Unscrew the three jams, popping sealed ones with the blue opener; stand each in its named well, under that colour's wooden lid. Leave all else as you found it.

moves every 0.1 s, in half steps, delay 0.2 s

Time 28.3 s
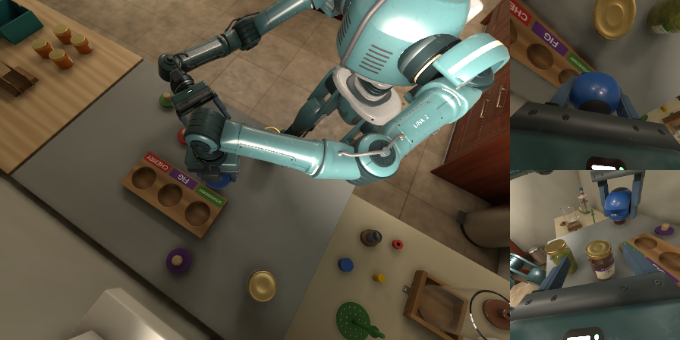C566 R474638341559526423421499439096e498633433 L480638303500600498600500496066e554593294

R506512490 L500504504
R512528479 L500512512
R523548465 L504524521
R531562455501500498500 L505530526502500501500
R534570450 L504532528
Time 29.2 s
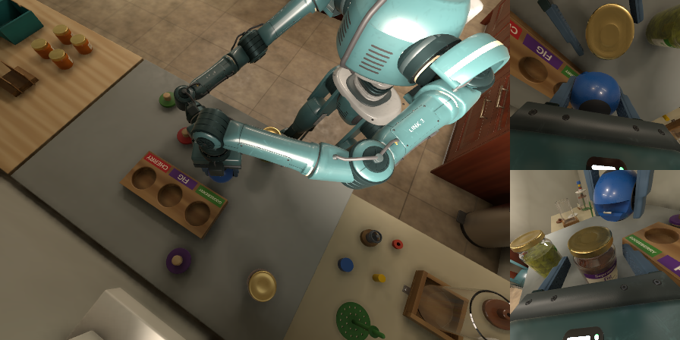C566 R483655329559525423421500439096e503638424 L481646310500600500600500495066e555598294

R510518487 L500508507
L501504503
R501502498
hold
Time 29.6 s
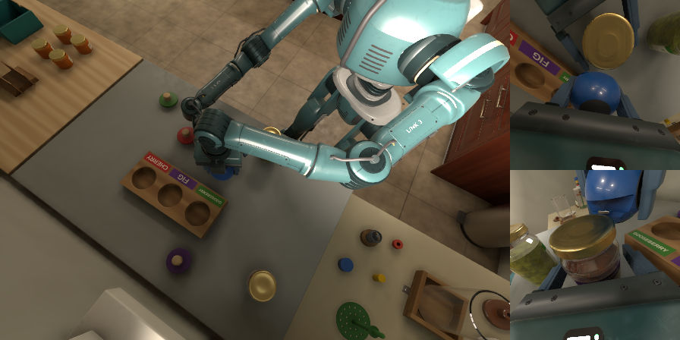C566 R487662323558526423420500439096e506639419 L482650313500600500600500495066e554600295

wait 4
R500498500500500500462
hold
hold
hold
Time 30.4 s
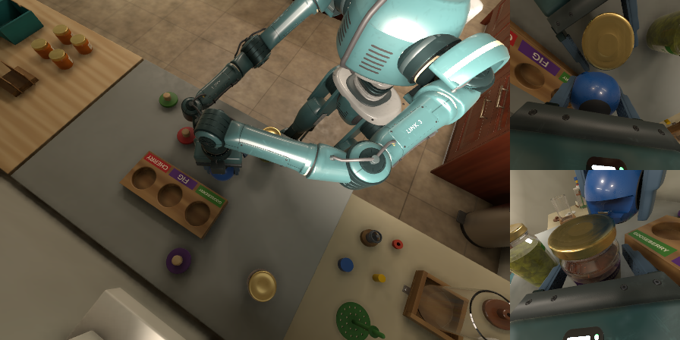C566 R487662323558526423420500439090e506639419 L482650313500600500600500495066e555600295

hold
hold
hold
hold
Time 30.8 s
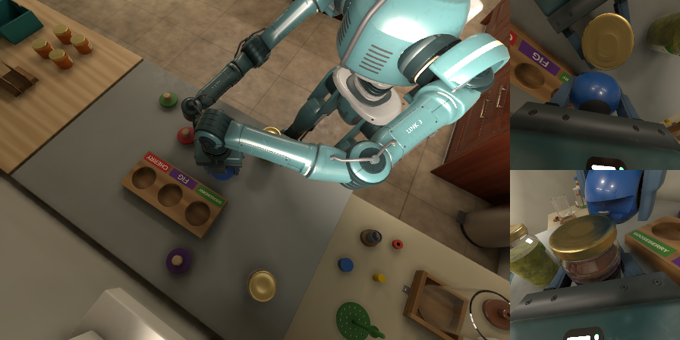C566 R487662323558526423420500439070e506639419 L482650313500600500600500495066e555600295

L500502500
L499508502
L499512502
L502510501
L502508504
L501504510
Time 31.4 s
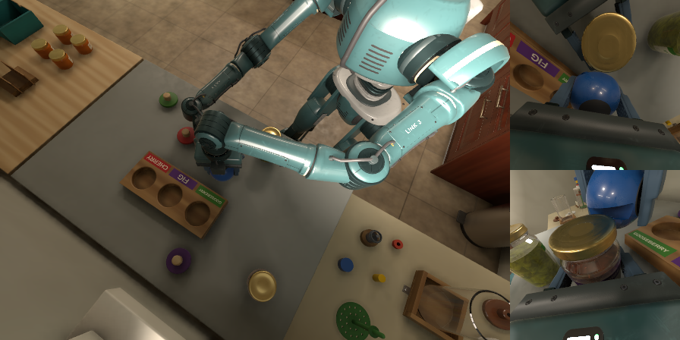C566 R487662323558526423420500439070e506640419 L481652313500600500600500495066e554600295

L500500516
L501498514
L501500510
hold
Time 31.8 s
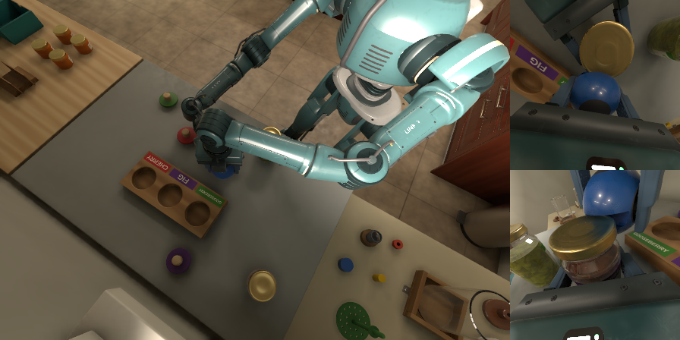C566 R487662323558526423420500439070e506640419 L482653315500600500600500495066e554601295

hold
L500498507493500500500
L500496504481500501500
L500492504474502501500
L500488504471502502500
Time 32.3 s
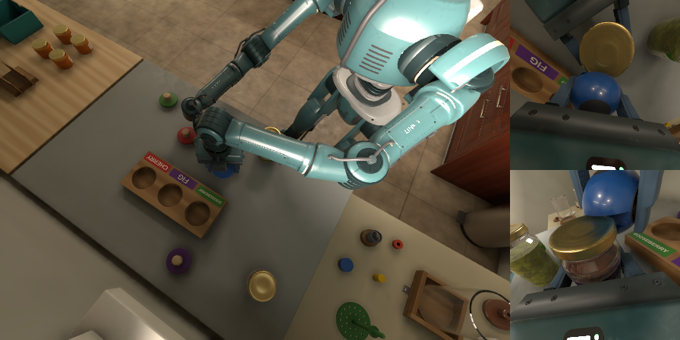C566 R487662323558526423420500439070e506640420 L482653315500600497600500496066e554601295

L500486504471500502500
L500486504471500502500
L499486506476502502500
L500488507481502501500
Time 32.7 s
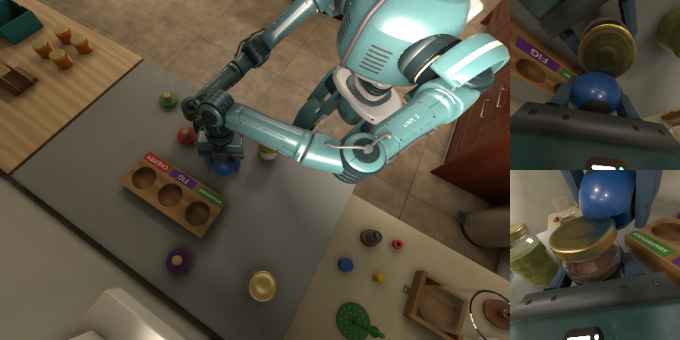C566 R487662323558525423420499439070e506640420 L482651315499597476600500496066e552598298

L500490507
R499502497 L499494506497500501500
hold
hold
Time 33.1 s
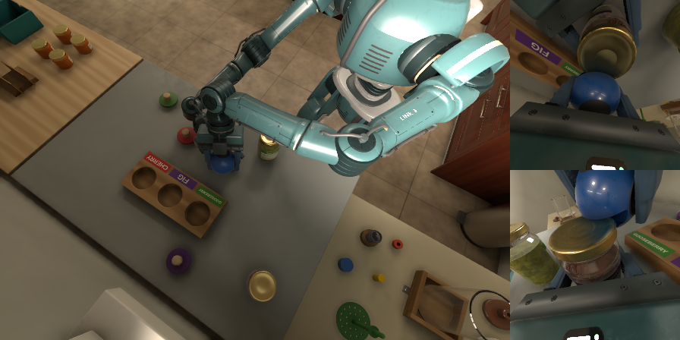C566 R487662324558525423420498439070e506640420 L482649315499593462600500496066e550596301

L499492506492502502500
L499488506487502502500
hold
L500492504496500502500
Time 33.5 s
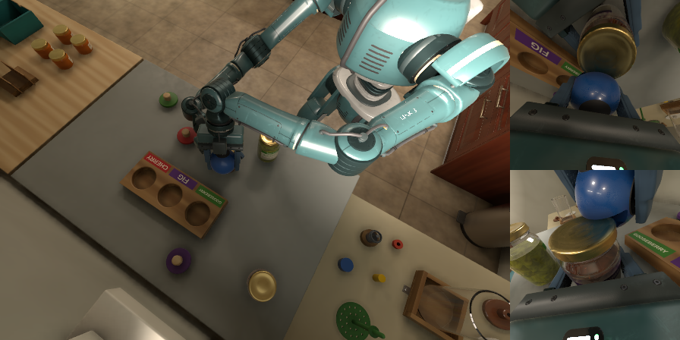C566 R487662324558525423421498439070e506640420 L482649315499592461600500496066e549595302

hold
hold
L499502502513500501500
L499510497528500500500
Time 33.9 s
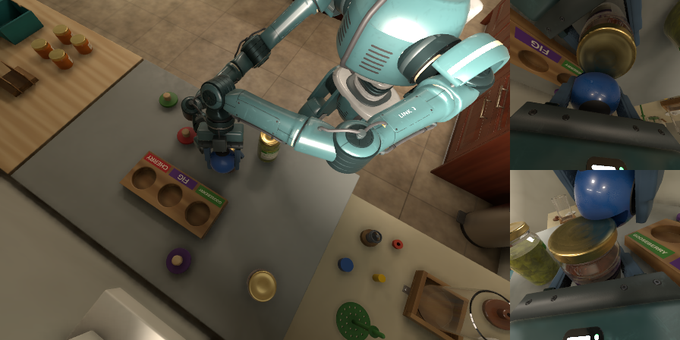C566 R487662324558526423421497439070e506640420 L482648315499591458600499496066e549595302

L500510496531502499500
L500508496525502501500
L500506496522500499500
L500506493522498499500
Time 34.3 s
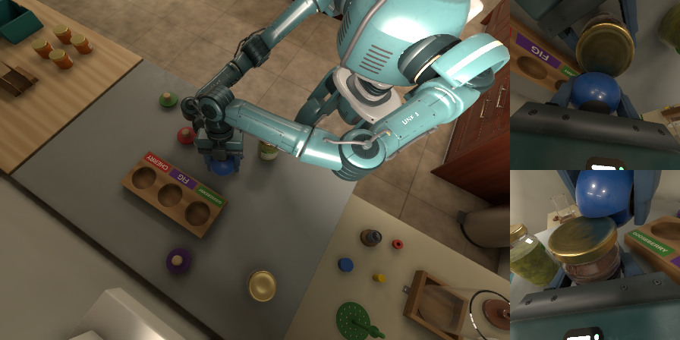C566 R486662323558527423420500440070e506639419 L482650314499597474600500495066e551597299

L500506493529500498500
L500506493532500498500
L500504496521500500500
L500500500506500501500
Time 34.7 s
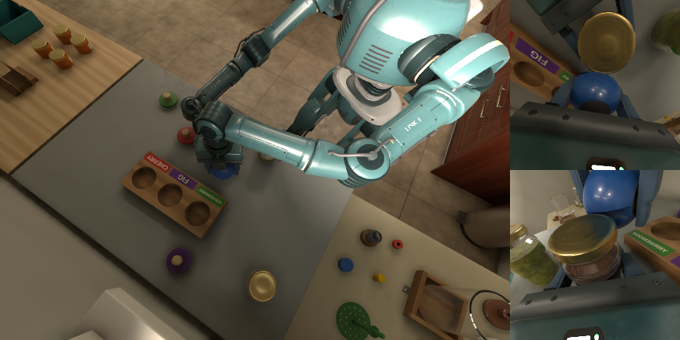C566 R486662323558527423420500440070e506639419 L482652313500600494600500495066e554599295

hold
L500500500
L500500496
L500496484
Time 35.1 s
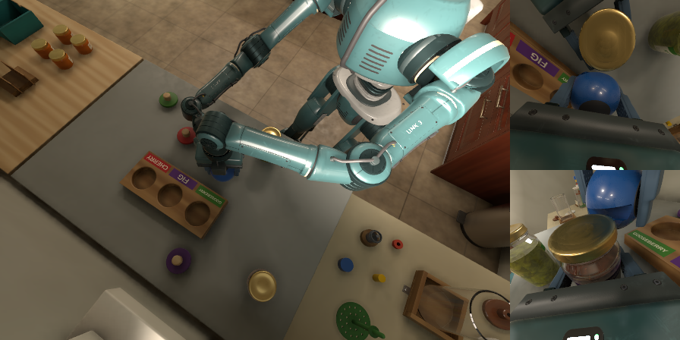C566 R486662323558527423420500439070e506639419 L482652313500600500600500495066e555600294

L505494471500502500500
L535506467500508500500
L567522472501512498500
L587532479501516498500
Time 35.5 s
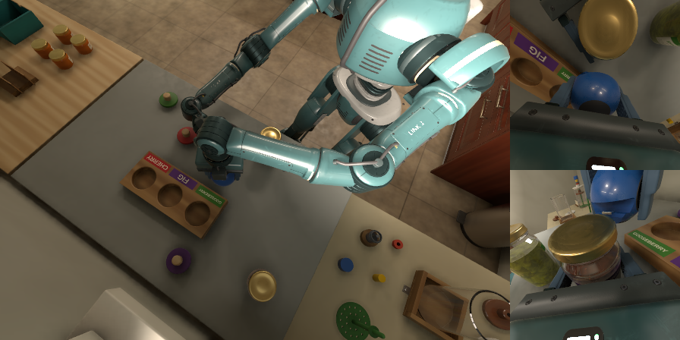C566 R486662323558527423420500439070e506639419 L483651308500600500600500494066e556600293

L587538486501518498500
L575552490501514498500
L560566493500510500500
L533570496500506500500
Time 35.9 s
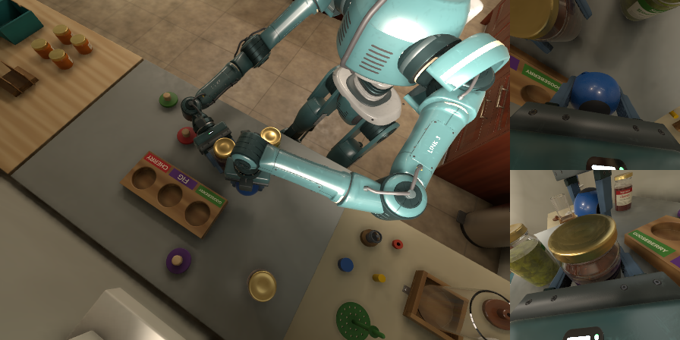C566 R486662323558527423420500439070e506639419 L501659304500600500598500482066e570604280

L510566499
L500544500
L499522502
L500508500
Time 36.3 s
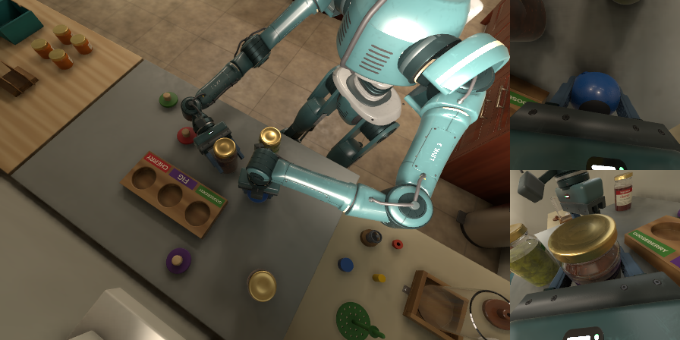C566 R486662323558527423420500439070e506639419 L507674303500600500598500478066e577611277

L500508500
hold
hold
L500500500500500500500
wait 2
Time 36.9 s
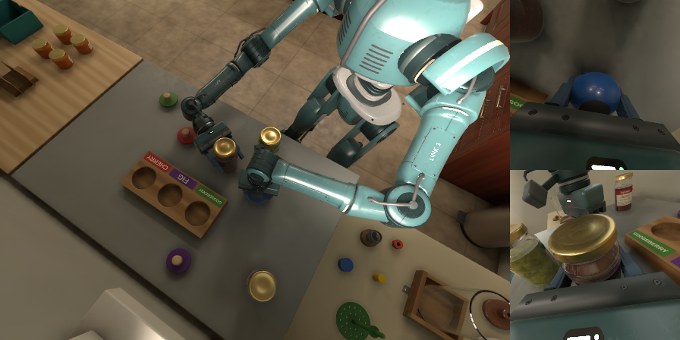C566 R487662323558527423421499439070e506639419 L507674303500600500598500478066e577612277

hold
L498500499500500500524
hold
hold
L500500500
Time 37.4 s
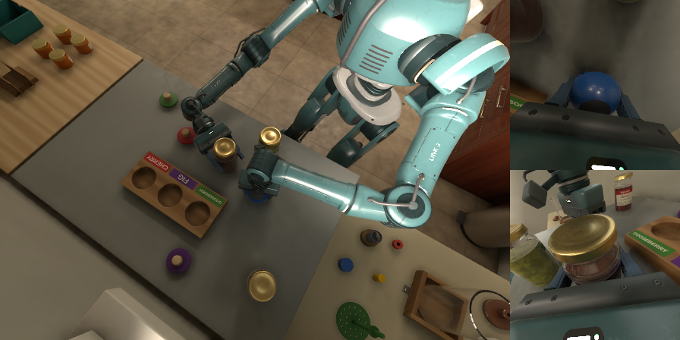C566 R487662323558527423420500439070e506639419 L507674303500600500598500478071e577612277

hold
hold
L500496500
L500484500501500498500
L500464500
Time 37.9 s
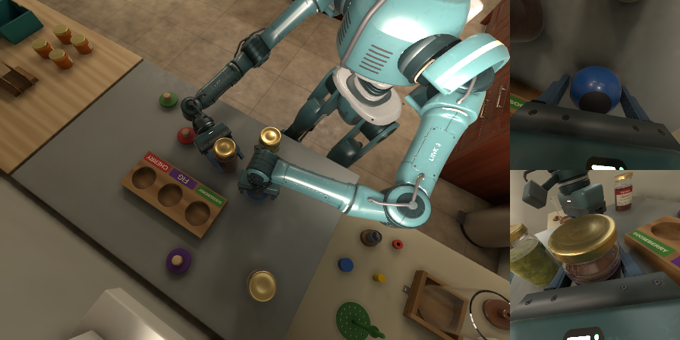C566 R487662323558527423420500439070e506639419 L507674303500600500598500478090e577612277

L499434502
L498412503
L493406508
L487408514
